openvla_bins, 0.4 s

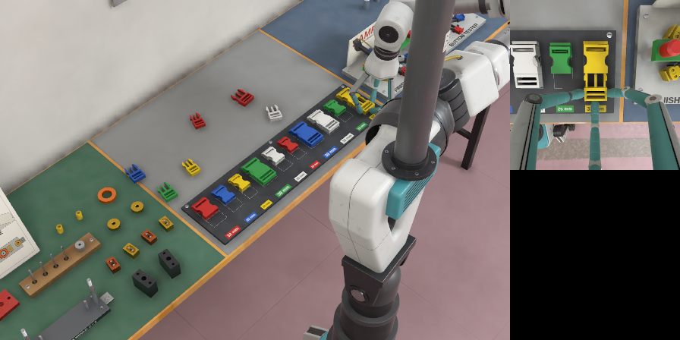R 303 -163 1904, -5 59 81, 96 -18 20, 28, tips 0 -26 199, 24 15 200, -5 3 200. Camera 1362, -1 -65 -76

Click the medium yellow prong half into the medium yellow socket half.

122 124 132 128 128 128 19 128 128 128 128 128 128 128 128 128
